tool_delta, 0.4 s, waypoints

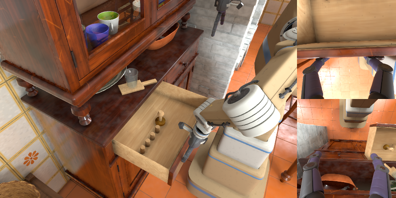R 356 502 1030, 0 100 0, -51 0 -86, 126, tips 0 -74 146, 0 74 147. L 173 796 492, -15 99 9, 52 0 86, 88, tips 0 53 146, 0 -52 146. Camera 885, 0 70 71, 100 0 0

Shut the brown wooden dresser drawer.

R501500500500500500500 L591500516500522500499t500500500i500500500
